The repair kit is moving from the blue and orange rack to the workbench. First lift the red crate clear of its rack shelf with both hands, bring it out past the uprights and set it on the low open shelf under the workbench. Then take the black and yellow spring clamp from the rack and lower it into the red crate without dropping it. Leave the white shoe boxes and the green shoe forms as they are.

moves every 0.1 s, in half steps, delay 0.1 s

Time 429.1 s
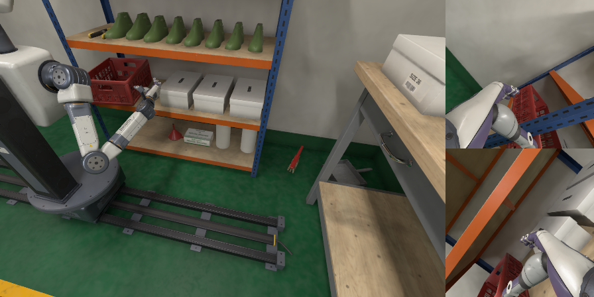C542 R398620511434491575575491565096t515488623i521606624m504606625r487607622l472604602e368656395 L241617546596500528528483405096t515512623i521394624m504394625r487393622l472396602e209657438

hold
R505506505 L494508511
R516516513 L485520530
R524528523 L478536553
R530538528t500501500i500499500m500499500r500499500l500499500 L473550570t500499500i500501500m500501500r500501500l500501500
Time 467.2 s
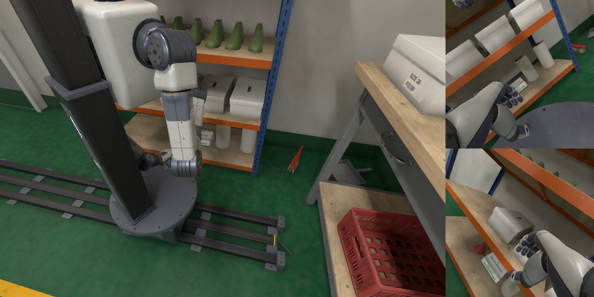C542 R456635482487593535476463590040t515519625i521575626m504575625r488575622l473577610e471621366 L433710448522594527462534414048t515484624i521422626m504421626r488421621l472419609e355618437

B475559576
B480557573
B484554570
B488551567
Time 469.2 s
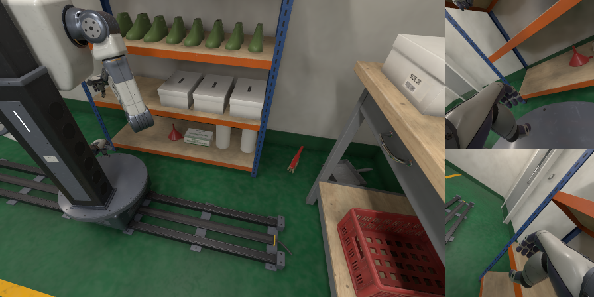C542 R331635510468593520426463556040t515519625i521575626m504575625r488575622l473577610e415621427 L334709469500594535523534409048t515484624i521422626m504421626r488421621l472419609e279618413

hold
R500498500 L500498500
R500490500e500490500 L500490500e500490500
R500478500e500476500 L500478500e500478500
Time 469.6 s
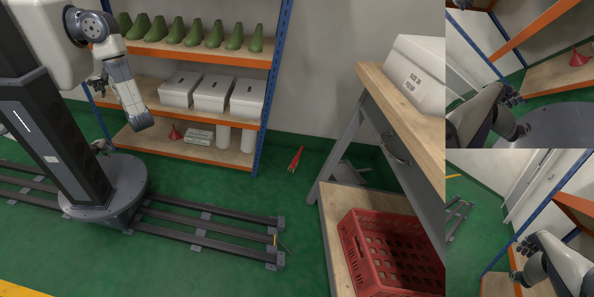C542 R331635510468593520426463556040t515519625i521575626m504575625r488575622l473577610e415621427 L334709469500594535523534409048t515484624i521422626m504421626r488421621l472419609e279618413

R500466500e500464500 L500466500e502466500
R500456500e500460500 L500456500e498458498
R500448500e497458504 L500448500e495454495
R500450500e498458502 L500450500e495456495
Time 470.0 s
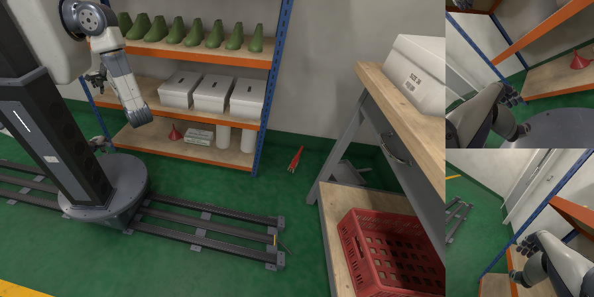C542 R331627510468593520426463556040t515519625i521575626m504575625r488575622l473577610e415615428 L334702469500594535523534409048t515484624i521422626m504421626r488421621l472419609e279611412

R500456500e500460500 L500456500e498458500
R500458500e500460500 L500460500e500460500
R500462500e500460500 L500462500e502460502
R500462500e500460500 L500462500e502460500
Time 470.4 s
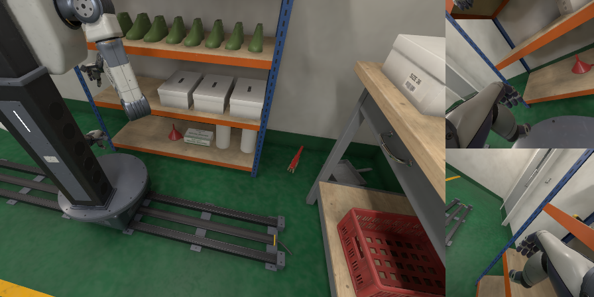C542 R331617510468593520426463556040t515519625i521575626m504575625r488575622l473577610e415606428 L334692469500594535523534409048t515484624i521422626m504421626r488421621l472419609e278602412

R500460500e500460500 L500460502e500460500
R500460500e500458500 L500460500e502460500
R500458500e500458500 L500458500e500458500
R500458500e500458500 L500458500e500458500
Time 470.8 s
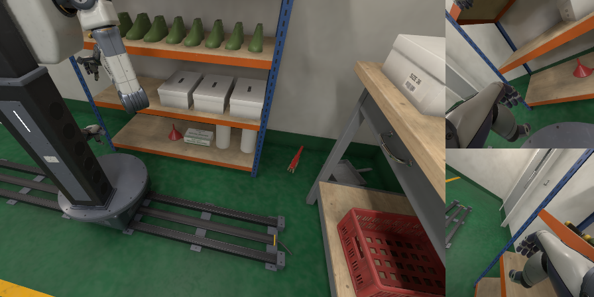C542 R331608510468593520426463556040t515519625i521575626m504575625r488575622l473577610e415597428 L334683469500594535523534409048t515484624i521422626m504421626r488421621l472419609e279593412

R500458500e500458500 L500458500e500458500
R500460500e500458500 L500460500e500460500
R500460500e500460500 L500460500e500460500
R500462500e500460500 L500462500e502460502
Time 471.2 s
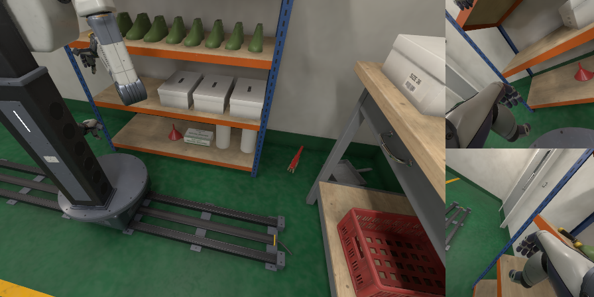C542 R331599510468593520426463556040t515519625i521575626m504575625r488575622l473577610e415588428 L334674469500594535523534409048t515484624i521422626m504421626r488421621l472419609e278584412

R500466500e502458498 L500466500e503460505
R500474500e503458496 L500474500e507464507
R500486500e502476498 L500486500e505478505
hold
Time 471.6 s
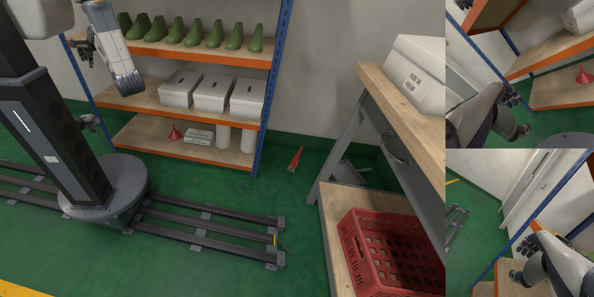C542 R331592510468593520426463556040t515519625i521575626m504575625r488575622l473577610e415579428 L334667469500594535523534409048t515484624i521422626m504421626r488421621l472419609e279576413

L500498500
hold
hold
hold
